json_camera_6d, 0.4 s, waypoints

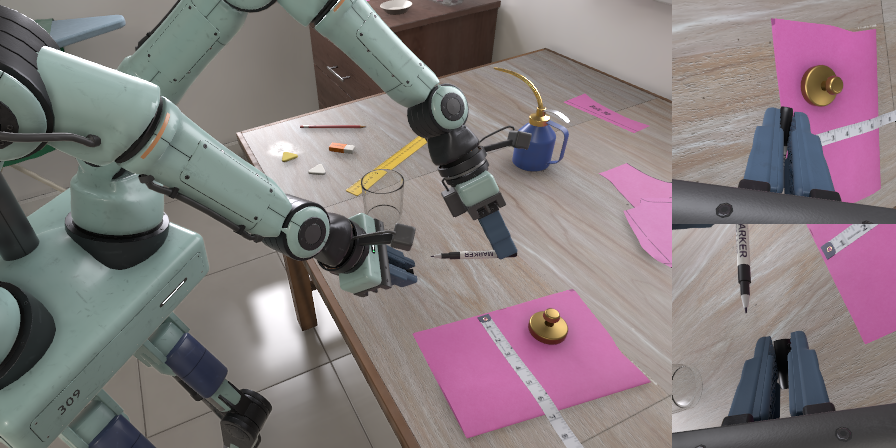R 99 70 695, 66 30 69, 7 89 -46, 13. L 250 33 712, 49 84 22, -8 29 -95, 9. Camera 593, -9 -76 -64
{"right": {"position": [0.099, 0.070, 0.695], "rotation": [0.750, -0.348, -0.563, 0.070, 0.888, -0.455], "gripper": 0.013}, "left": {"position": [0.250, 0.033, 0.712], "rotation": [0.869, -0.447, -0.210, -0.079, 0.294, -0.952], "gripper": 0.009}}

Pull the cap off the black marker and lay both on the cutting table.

{"right": {"position": [0.109, 0.102, 0.720], "rotation": [0.723, -0.571, -0.388, 0.172, 0.694, -0.700], "gripper": 0.000}, "left": {"position": [0.227, 0.032, 0.781], "rotation": [0.853, -0.343, -0.394, -0.134, 0.585, -0.800], "gripper": 0.000}}
